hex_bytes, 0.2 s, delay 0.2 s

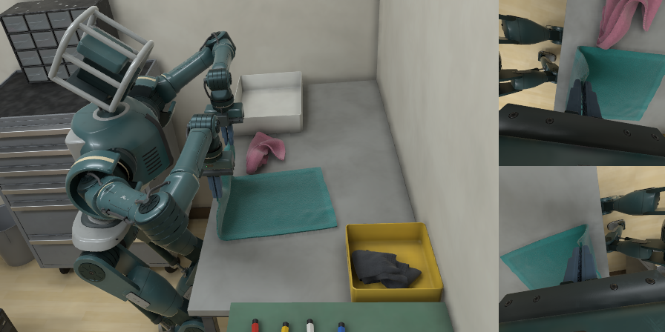R -181 791 991, -1 100 0, -100 -1 8, 3. L -158 790 1240, 0 100 -1, 100 0 -9, 4. Base. Camera 1769, -7 58 81, 99 12 0

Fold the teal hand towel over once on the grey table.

8058268387C97EB7FBFFF8027D584481E7F97FCFFF800800800
